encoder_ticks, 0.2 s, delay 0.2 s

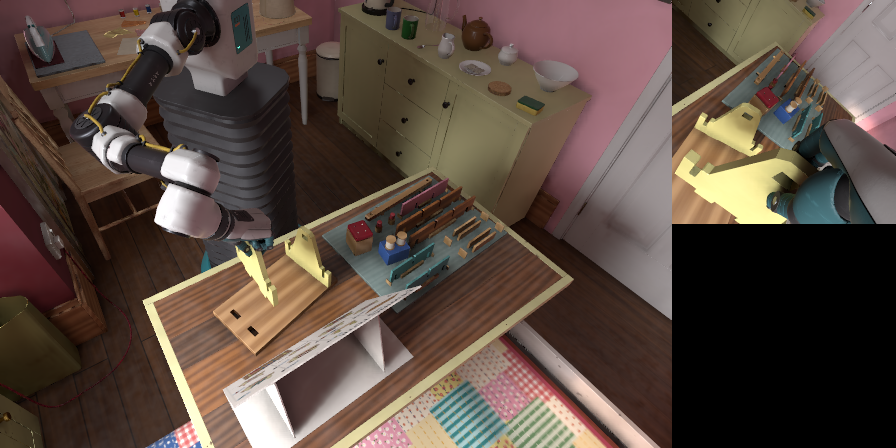R joints 17 77 80 110 -91 -68, 383 -537 309, 0 2 -100, 45 89 2, 5, tips 15 39 125, 20 60 126, 2 59 127, -10 40 66, -22 39 59. Torso joints 410. Base. Camera 723 -965 966, -24 63 -74, 93 38 3
2237,2919,2956,3299,1011,1269,5,15,39,125,20,60,126,2,59,127,-10,40,66,-22,39,59,410,0,0,2048

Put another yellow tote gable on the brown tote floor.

2251,2831,2798,3213,908,1027,0,18,74,108,20,40,118,4,46,121,-10,40,66,-21,39,59,410,0,0,2048
